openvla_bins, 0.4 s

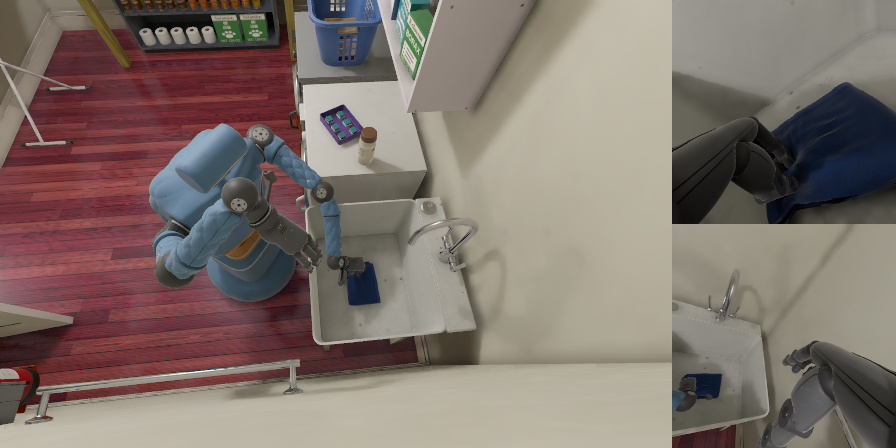R -100 60 771, -3 43 90, 87 46 -19, 96, tips 17 -13 122, 29 106 124, 6 107 125, -18 107 121. L 98 232 1470, -2 42 91, -96 24 -13, 10, tips 16 -29 124, 24 -56 126, 6 -56 126, -13 -51 121. Camera 2001, 3 -43 -90

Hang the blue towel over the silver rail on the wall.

128 128 128 128 128 128 223 128 137 130 127 119 129 128 118 128 129 118 128 128 123 119 128 127 128 0 130 112 123 127 138 125 128 131 126 128 128 128
